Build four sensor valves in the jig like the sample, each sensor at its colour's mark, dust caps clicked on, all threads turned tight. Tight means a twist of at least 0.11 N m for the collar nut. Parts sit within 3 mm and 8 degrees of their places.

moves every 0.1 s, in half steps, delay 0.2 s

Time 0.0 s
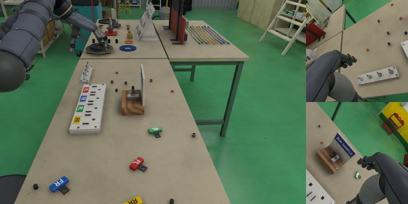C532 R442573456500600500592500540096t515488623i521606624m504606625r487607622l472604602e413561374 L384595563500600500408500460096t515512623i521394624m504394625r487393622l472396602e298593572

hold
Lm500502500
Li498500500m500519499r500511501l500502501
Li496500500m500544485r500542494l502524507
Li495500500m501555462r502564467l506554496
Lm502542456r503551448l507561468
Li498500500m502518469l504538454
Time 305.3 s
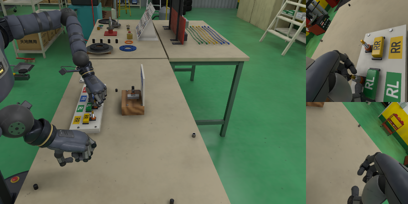C532 R451626369506600503587494549015t517526606i517568608m507544574r490540566l479539559e360577313 L438648475503600497425505567011t517472607i517434608m507457574r490460566l479461559e390571563

L498498499499396497500e550544434
L498500499501396498500
L500500500503412499500
L498502499503434502500e534528437
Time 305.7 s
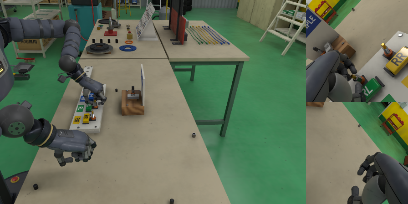C532 R450626369506600502587494549015t517526606i517568608m507544574r490540566l479539559e360576313 L438648476506600499400506504011t517472607i517434608m507457574r490460566l479461559e396583555

L497502501502462501500
L497500501502486501500
hold
L500500500502500501500
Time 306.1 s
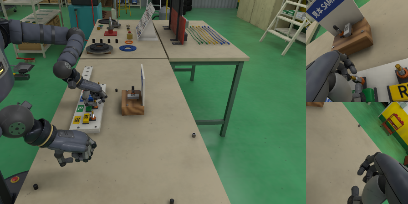C532 R451626369506600503587494549015t517526606i517568608m507544574r490540566l479539559e360576313 L438647476506600502410506456011t517472607i517434608m507457574r490460566l479461559e403589543

Lt500497500i500503500
Lt501495500i501505500
L500500500500502500500i501505500
Li500505500
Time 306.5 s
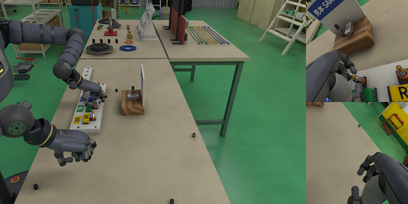C532 R451626369506600503587494549015t517526606i517568608m507544574r490540566l479539559e360576313 L438647476505600503411506455011t517471607i517434608m507457574r490460566l479461559e403589542

L499500502500502500500i500505500
L499500502500520500500t500501500i501505500
L500502500500544500500t500500498i501502498
L502502501500570500500t500495496i501504496m500500497r500500498l500499498e468468560
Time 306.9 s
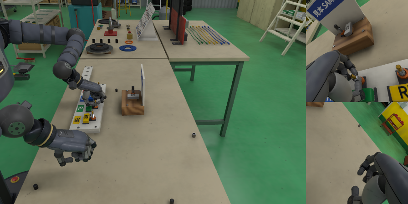C532 R451626369506600503587494549015t517526606i517568608m507544574r490540566l479539559e360576313 L438647476505600503410506456004t518467607i518440608m507457574r490460566l479461559e403589543

L502500501499592502500t500491495i501507495r500500497l501500497
L502498501499602502500m500500497l501500497e448456574
L503498499497602501500t501491496i502509496m500500497r500500497l501500497
L501500498497594501500m500500497r500500497e470444538
